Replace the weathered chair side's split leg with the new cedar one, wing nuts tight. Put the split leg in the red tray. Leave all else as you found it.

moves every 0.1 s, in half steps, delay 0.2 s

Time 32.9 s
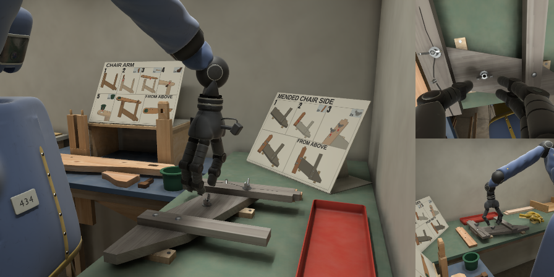C512 R496568455491600498445493417049t500464677i515535679m485535678e444440367

hold
hold
R498498502
hold
R498496502
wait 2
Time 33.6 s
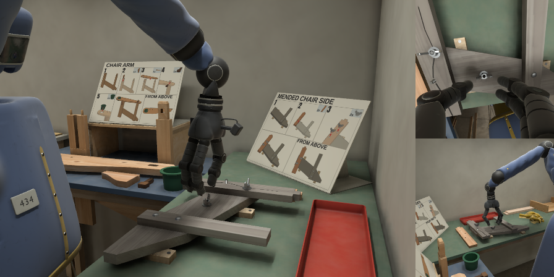C512 R496569455491600498445493417049t500464677i515535679m485535678e444440367

R517480512498526498500t500504500i500495499m500496500
R538464523496556496500t500507500i500493500m500493500
R551474530495574495500t500503499i500496499m500497499e527514523
R559490533495582493500t500502500i500497500m500497500e539522529
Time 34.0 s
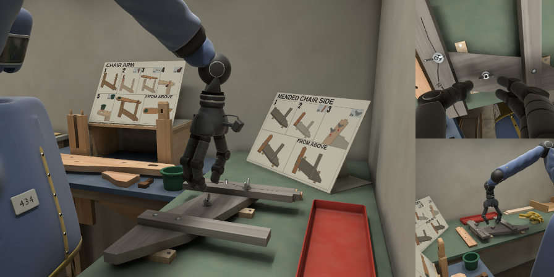C512 R498565456492600498434493426045t500466677i515533678m485533678e445440367

R561496533495586491500t500504500i500495500m500495500e545528525
R561496533497588492500m500496500e546530523
R561496533499588492500t500504500i500495500m500495500e544532523
R557500533499584492500i500498500m500498500
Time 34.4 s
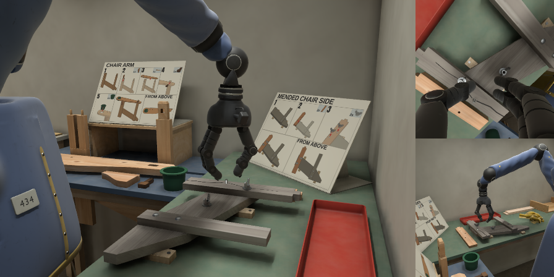C512 R512563463495600499402495480034t500471676i515528678m485527678e452444373

R541522525499562494500t500504499i500496499m500496499
R522544515500536496500t500501500i500499500m500499500
R509546507500516496500t500503499i500497499m500497499
R502536502t500499501i500501501m500501501
